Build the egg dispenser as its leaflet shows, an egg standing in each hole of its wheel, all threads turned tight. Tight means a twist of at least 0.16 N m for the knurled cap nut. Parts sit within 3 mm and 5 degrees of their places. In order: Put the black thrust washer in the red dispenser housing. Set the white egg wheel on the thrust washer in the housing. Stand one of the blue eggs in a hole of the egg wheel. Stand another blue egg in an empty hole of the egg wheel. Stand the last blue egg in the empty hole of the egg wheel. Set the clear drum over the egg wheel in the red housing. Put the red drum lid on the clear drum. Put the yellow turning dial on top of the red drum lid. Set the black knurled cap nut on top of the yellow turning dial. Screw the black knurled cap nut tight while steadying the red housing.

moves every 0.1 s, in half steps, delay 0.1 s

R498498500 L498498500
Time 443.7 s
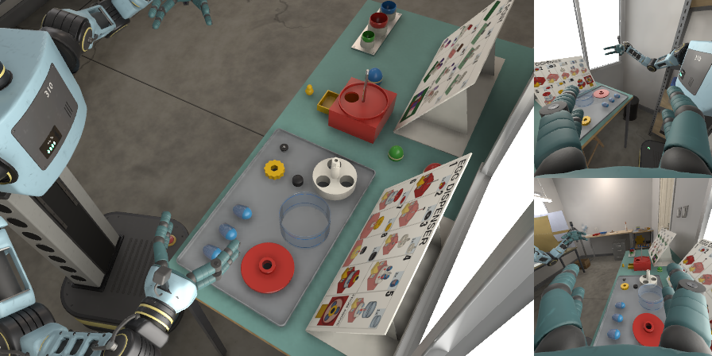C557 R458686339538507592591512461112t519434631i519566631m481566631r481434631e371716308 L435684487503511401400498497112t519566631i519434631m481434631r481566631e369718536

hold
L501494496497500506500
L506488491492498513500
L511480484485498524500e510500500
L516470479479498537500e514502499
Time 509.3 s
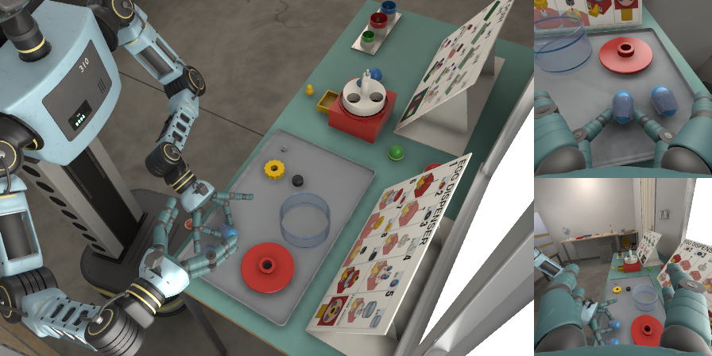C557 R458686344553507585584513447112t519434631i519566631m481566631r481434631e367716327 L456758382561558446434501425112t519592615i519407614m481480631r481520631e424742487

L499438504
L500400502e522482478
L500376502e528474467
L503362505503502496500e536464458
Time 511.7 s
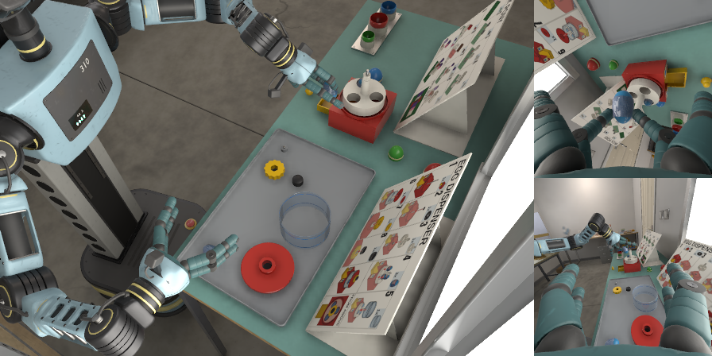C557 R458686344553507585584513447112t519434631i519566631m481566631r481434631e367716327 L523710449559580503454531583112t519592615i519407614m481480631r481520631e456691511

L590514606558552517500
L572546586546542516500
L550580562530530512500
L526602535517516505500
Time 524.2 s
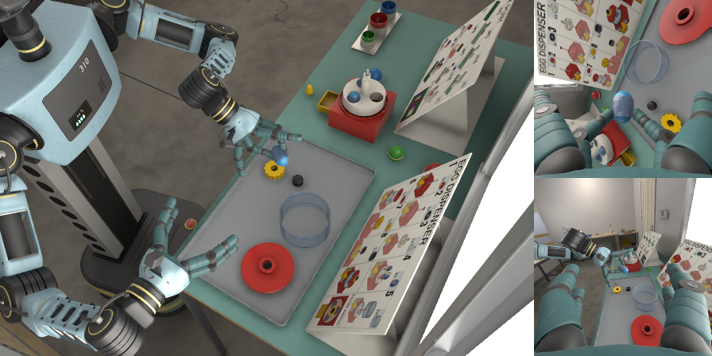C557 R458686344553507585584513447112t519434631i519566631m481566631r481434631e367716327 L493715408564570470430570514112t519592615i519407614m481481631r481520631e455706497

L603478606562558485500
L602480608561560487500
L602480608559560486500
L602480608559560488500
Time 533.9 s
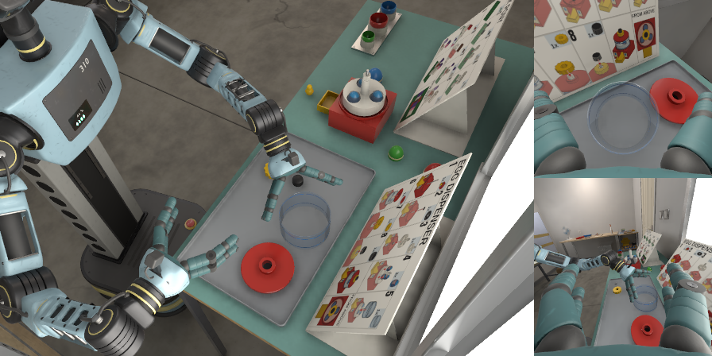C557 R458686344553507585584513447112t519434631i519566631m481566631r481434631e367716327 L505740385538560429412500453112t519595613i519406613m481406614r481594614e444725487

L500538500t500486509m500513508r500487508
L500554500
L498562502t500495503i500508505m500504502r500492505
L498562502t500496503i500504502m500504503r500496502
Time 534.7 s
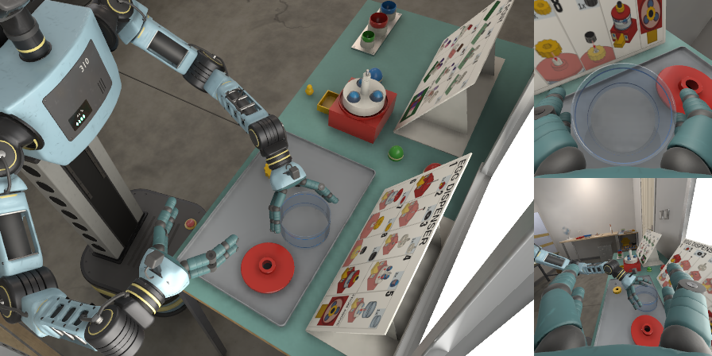C557 R458686344553507585584513447112t519434631i519566631m481566631r481434631e367716327 L505754385538560429412500453112t519577624i519423624m481422624r481578624e440729486

hold
hold
hold
Lt500493504i500507504m500507504r500492504
Lt500486507i500513507m500513507r500486507
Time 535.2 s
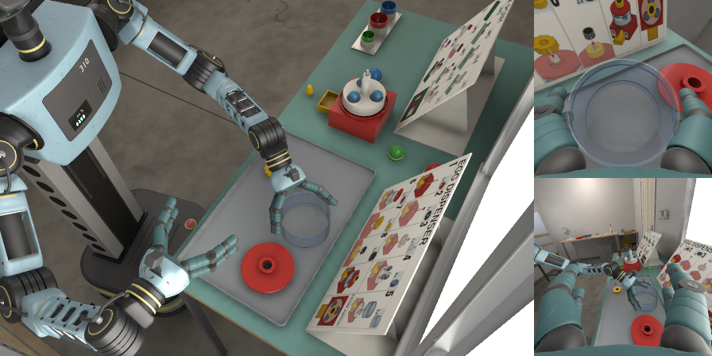C557 R458686344553507585584513447112t519434631i519566631m481566631r481434631e367716327 L505755385538560429412500453112t519578624i519422624m481422624r481578624e440729486

Li500513507m500513507
Lt500499500i500503501m500502501r500499501
Lt500497500i500508503m500503500r500498500
Lt500495502i500512505m500507502r500495502
Li500511504r500493502
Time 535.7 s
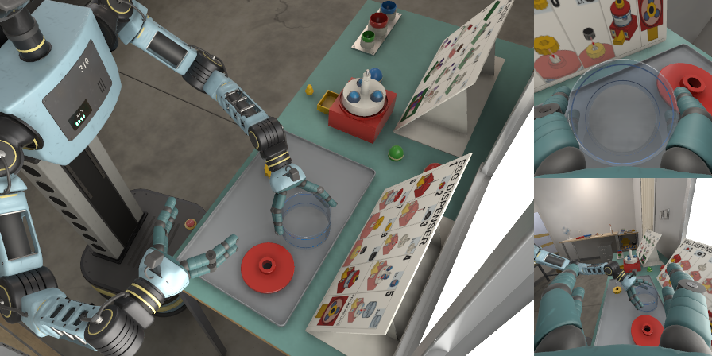C557 R458686344553507585584513447112t519434631i519566631m481566631r481434631e367716327 L505755385538560429412500453112t519573626i519426627m481430628r481569629e440729486

Lt500493504i500512505r500492503
Li500511504
hold
Li500510504
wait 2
L499470504
L501440506500498500500
L509404520500494500500
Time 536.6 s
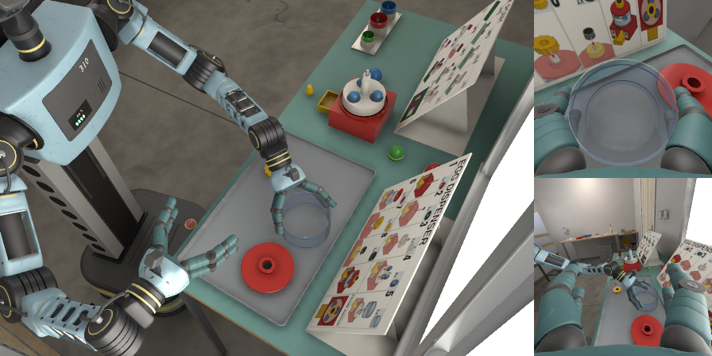C557 R458686344553507585584513447112t519434631i519566631m481566631r481434631e367716327 L505753385538560429412500453112t519572628i519427627m481431629r481568629e441728486

L516386535500488500500e527472519
L527384562500478500500
L538398584500470500500
L549410600500464500500
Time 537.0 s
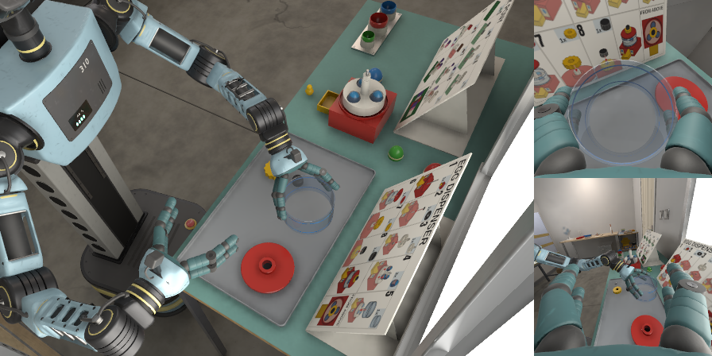C557 R458686344552507585584513447112t519434631i519566631m481566631r481434631e367716327 L508737391543560432415500447112t519572628i519427627m481431629r481568629e444725491

L551420609500462500500
L554424614500462500500
L554426614500460498500
L556426616500460498500t499495502m500507503e515474539
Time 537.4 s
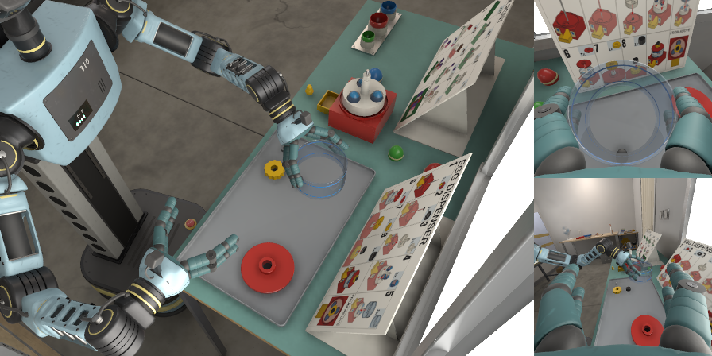C557 R458686344553507585584513447112t519434631i519566631m481566631r481434631e367716327 L517724407555560442428500431112t519572628i519427627m481431629r481567629e446722497

L556428616500458498500e516470535
L556430616500458500500e516468533
L558436618500458500500e515470529
L559444621500458500500e513472529
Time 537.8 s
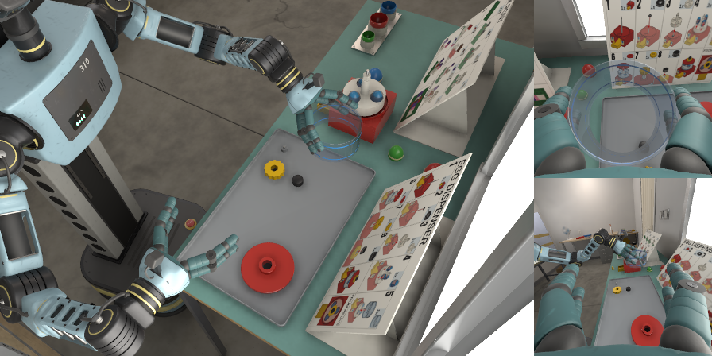C557 R458686344553507585584513447112t519434631i519566631m481566631r481434631e367716327 L525715423566560454442500418112t518572627i519427627m481431629r481568629e448719502

L561454623500456500500e511472526
L561466625500456500500
L562478627500454500500
L562488629500454500500
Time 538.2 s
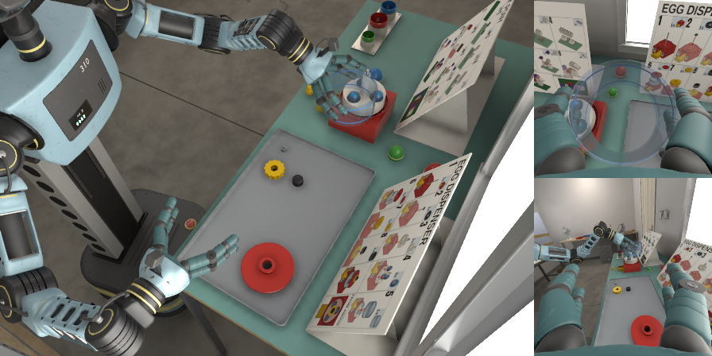C557 R458686344553507585584513447112t519434631i519566631m481566631r481434631e367716327 L536706445575560472466500406112t518572627i519427627m481431629r481568629e450714508

L562492627500454498500r500492503
L556496616500458498500
L547498598500464498500
L531500567e505486507
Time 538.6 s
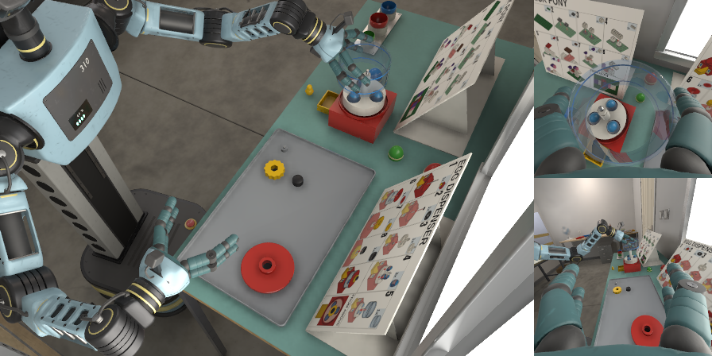C557 R458686344553507585584513447112t519434631i519566631m481566631r481434631e367716327 L546705465579560491489500401112t518572627i519427627m481431629r481567629e451712510

Le505488507
L503498515502494500500
hold
hold
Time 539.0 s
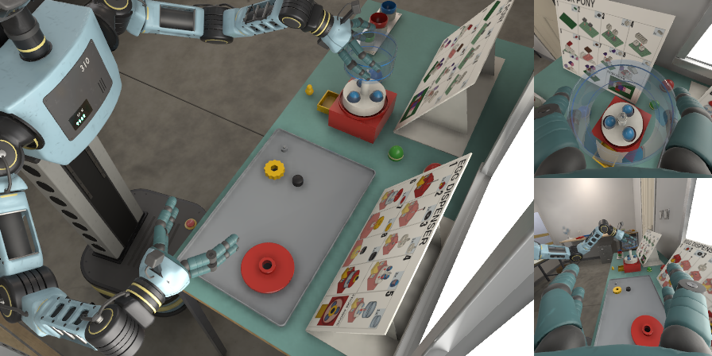C557 R458686344553507585584513447112t519434631i519566631m481566631r481434631e367716327 L549705471580560497496500400112t518572627i519427627m481431629r481567629e451710511

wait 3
L498500500
hold
hold
L496524499
L496554499
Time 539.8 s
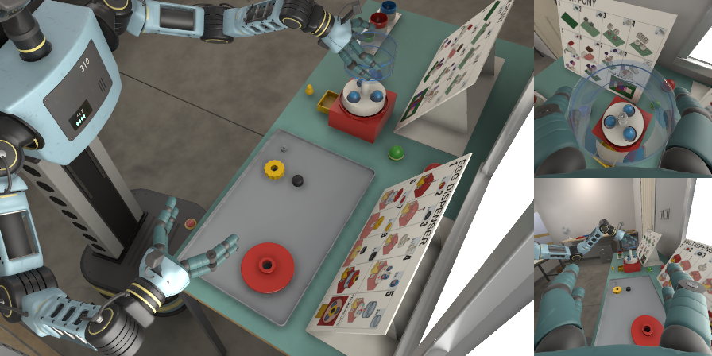C557 R458686344553507585584513447112t519434631i519566631m481566631r481434631e367716327 L549706471580560498497501400112t518572627i519427627m481431629r481567629e451711511

L496586499
L498606502
L498616502
L498616502
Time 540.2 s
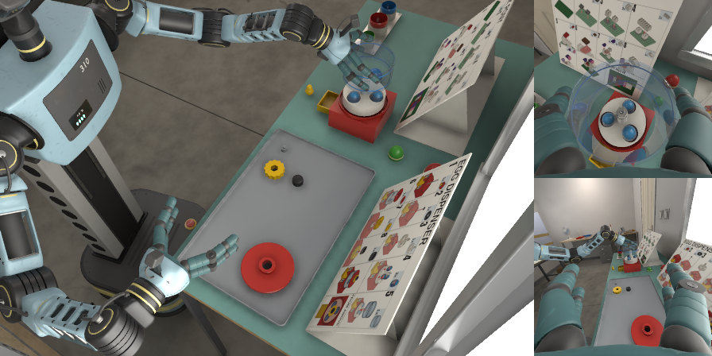C557 R458686344553507585584513447112t519434631i519566631m481566631r481434631e367716327 L549719471580560498497501400112t518572627i519427627m481431629r481567629e447717513

L496596501
L496572501e483520505
L496550501
L498536502
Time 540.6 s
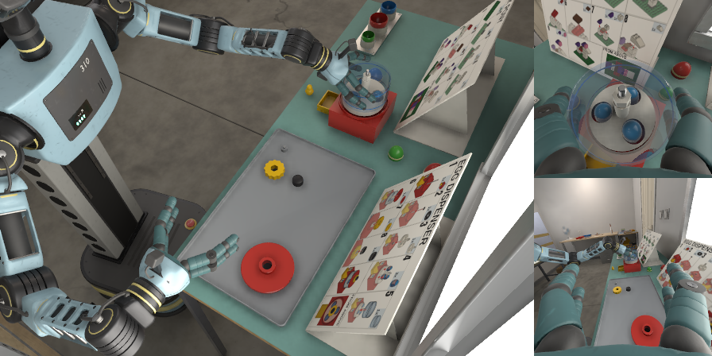C557 R458686344553507585584513447112t519434631i519566631m481566631r481434631e367716327 L549734471580560498497501400112t518572627i519427627m481431629r481567629e444722514

L498522502
hold
Lt500496502i500509504r500491503
hold
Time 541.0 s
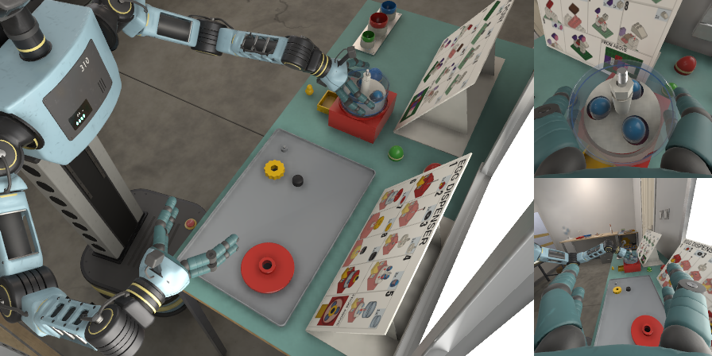C557 R458686344553507585584513447112t519434631i519566631m481566631r481434631e367716327 L549738471580560498497501400112t518572627i519427627m481431629r481567629e443723514

hold
Lt500497501i500504502m500503501r500496502
Lt500499500i500501500m500499500r500499500
Lt500502499i500498499m500498499r500502500
Lt500504497i500496497m500496497r500504499
Lt500506496i500494496m500494496r500511494
Lt500506496i500493495m500493496r500511493
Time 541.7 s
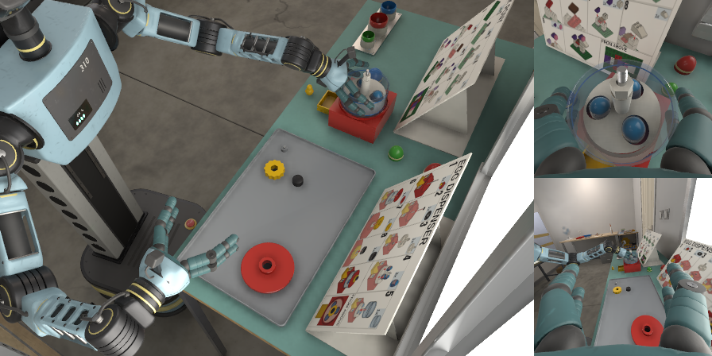C557 R458686344553507585584513447112t519434631i519566631m481566631r481434631e367716327 L549738471580560498497501400112t518576625i519423624m481427627r481572628e443723514

Lt500502499i500498499r500507495
Li500501501
L498484502
L498456502r500499500
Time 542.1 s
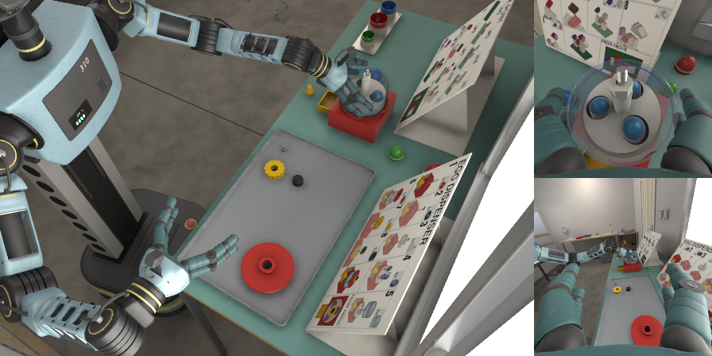C557 R458686344553507585584513447112t519434631i519566631m481566631r481434631e367716327 L549738471580560498497501400112t518578624i519421623m481422624r481579623e443723514

L500420502
L500390502
L498392502
L498424500
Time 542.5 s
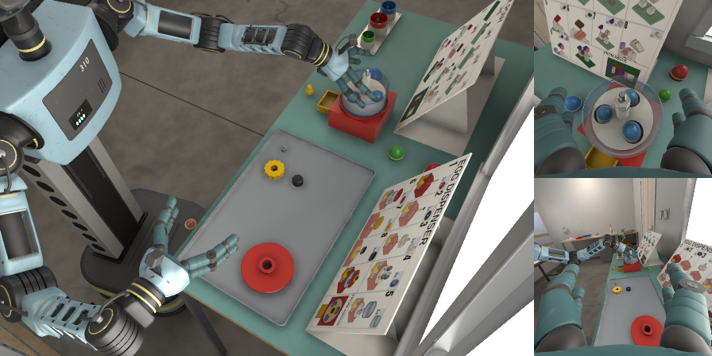C557 R458686344553507585584513447112t519434631i519566631m481566631r481434631e367716327 L549726471580560498497501400112t518578624i519422624m481422624r481578623e445720513

hold
hold
hold
hold
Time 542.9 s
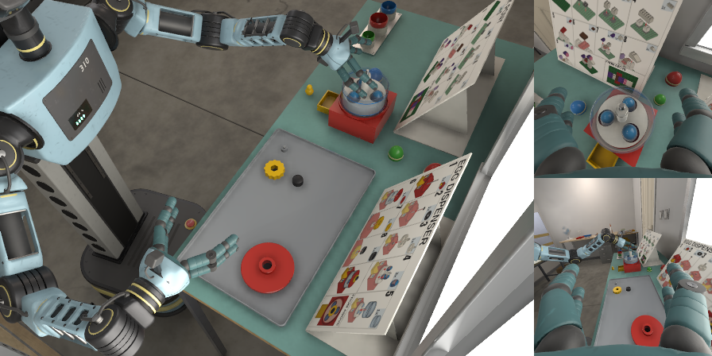C557 R458686344553507585584513447112t519434631i519566631m481566631r481434631e367716327 L549719470580560498497501400112t518578624i519422624m481422624r481578623e447717512

L485468481498506500500t500494504i500506504m500506504r500497503e508488499
L471442456498512500500t500488507i500512507m500512507r500491506
L453442424500520500500t500488507i500512507m500512507r500490507
L441462402500526498500t500488504i500512504m500512504r500489505
L431486386500532500500t500489502i500511502m500511502r500489503
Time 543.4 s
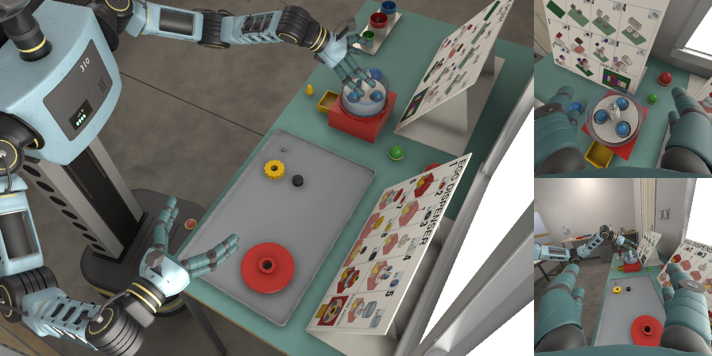C557 R458686344553507585584513447112t519434631i519566631m481566631r481434631e367716327 L546713465580560494492500400112t518569629i519431629m481431629r481572628e449715511

L428500381500534500500t500487501i500513501m500512501r500488502e497514471
L428510381500534500500t500488500i500513500m500512500r500486501e497514471
L428518381500532500500t500489500i500512500m500512500r500487501e496516469
L428528381498532500500t500490500i500511500m500511500r500488500e494520464
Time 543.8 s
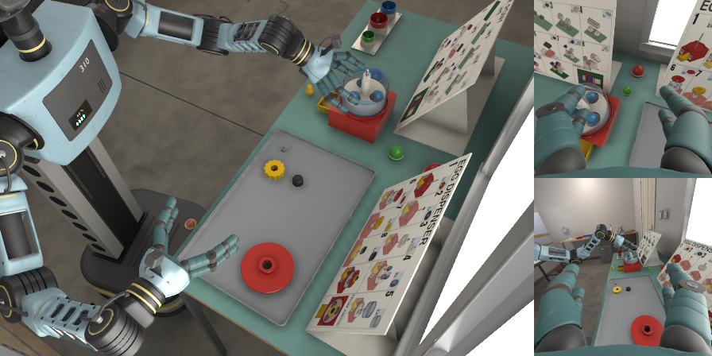C557 R458686344553507585584513447112t519434631i519566631m481566631r481434631e367716327 L535712446578560480475501403093t519554632i519444631m481444631r481559631e449717507

L430534382498532500500t500489500i500512500m500511500r500489500
L430538383498532500500t500489500i500512500m500511500r500489500
L429540385500532502500t500489500i500511500m500511500r500489500
L429542385500532502500t500496500i500505500m500509500r500489500
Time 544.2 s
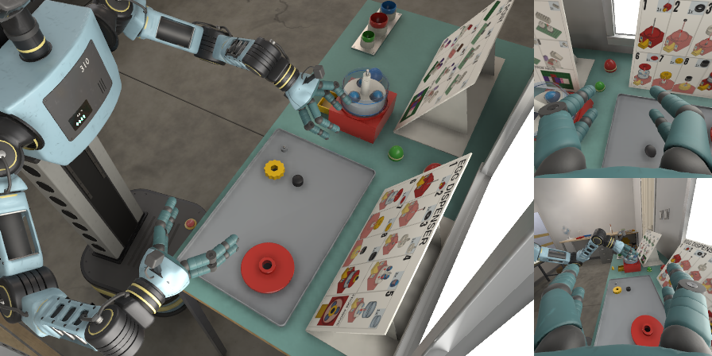C557 R458686344553507585584513447112t519434631i519566631m481566631r481434631e367716327 L523717424573560466457501410064t519540631i519459631m481458631r481544631e447722500

L431540386500532500500t500496500i500505500m500505500r500496500e490514455
L431542386500532500500m500504500r500495500e490512455
L431542386498532500500t500497499i500505499m500504499e488510453
L429542385498532500500t500493499i500510499m500510499r500491499e487510449
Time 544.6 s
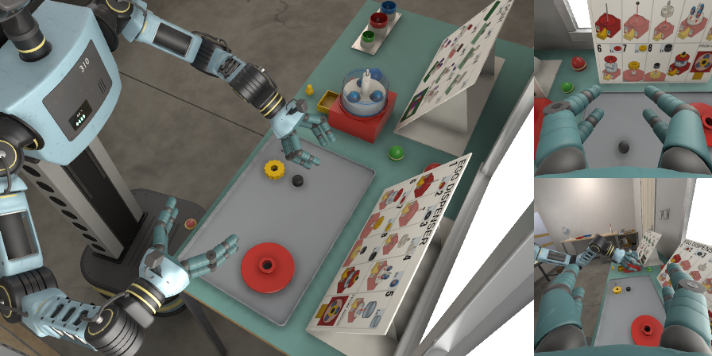C557 R458686344553507585584513447112t519434631i519566631m481566631r481434631e367716327 L512724405566560454442501418054t519535632i519465631m481465631r481536631e445724492

L429542385498532500500t500500499i500501500m500501500r500498500e486508445
L429542385500532500500t500501500e486506443
L431542388500532500500e484502440
L431542388500532500500e485498438
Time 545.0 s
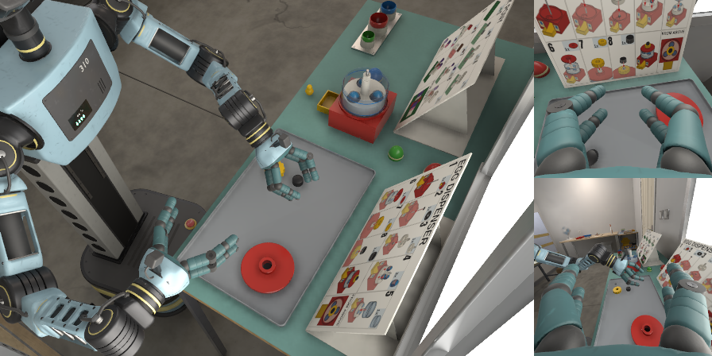C557 R458686344553507585584513447112t519434631i519566631m481566631r481434631e367716327 L501731386557560444429501430049t519533631i519468631m481468631r481533631e443725483

L431542388498532500500
L431542386498532502500i500499500m500499500
L433542390498532500500
L442544406500526500500
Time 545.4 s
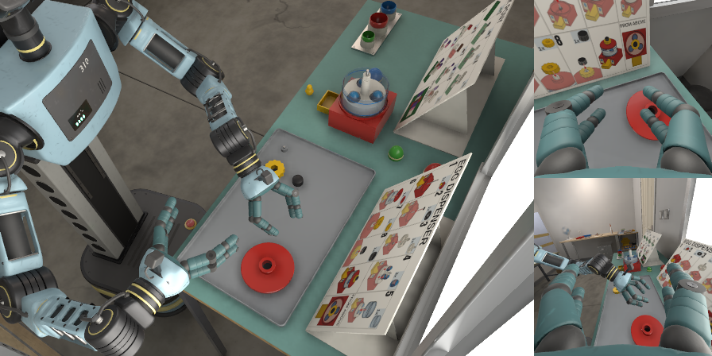C557 R458686344553507585584513447112t519434631i519566631m481566631r481434631e367716327 L491737370548560435419501441051t519534631i519467631m481467631r481533631e440725475

L452544426500522500500
L469532456
hold
L495506495
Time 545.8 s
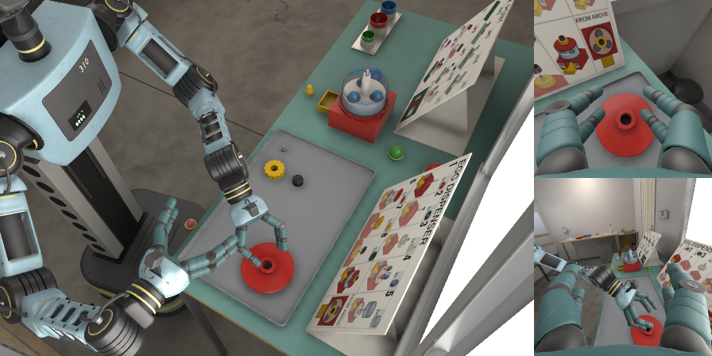C557 R458686344553507585584513447112t519434631i519566631m481566631r481434631e367716327 L483744356539560430412501452051t519534631i519466631m481466631r481533631e437724467

hold
hold
hold
hold
hold
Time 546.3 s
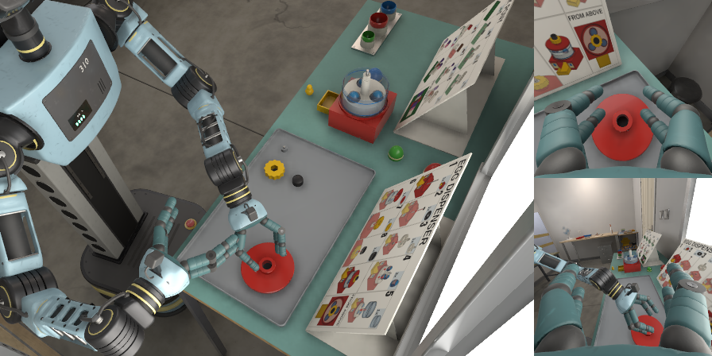C557 R458686344553507585584513447112t519434631i519566631m481566631r481434631e367716327 L483745355538560430412500453051t519534631i519466631m481466631r481533631e437724466

hold
L499498504
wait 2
L499522504
L499546506
L499566506e491512502
L499568504
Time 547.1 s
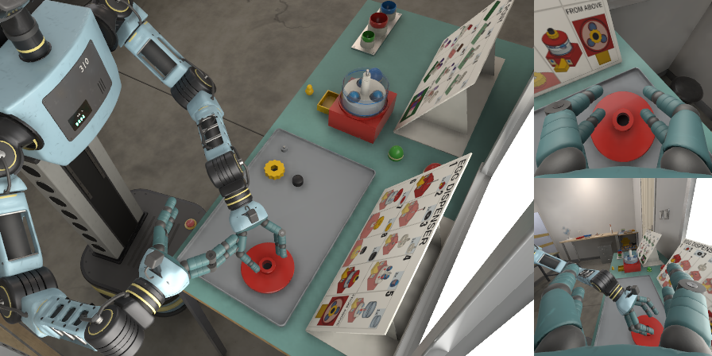C557 R458686344553507585584513447112t519434631i519566631m481566631r481434631e367716327 L483751356538560430412500453051t519534631i519466631m481466631r481533631e435725466

L499548504
hold
hold
L497502504
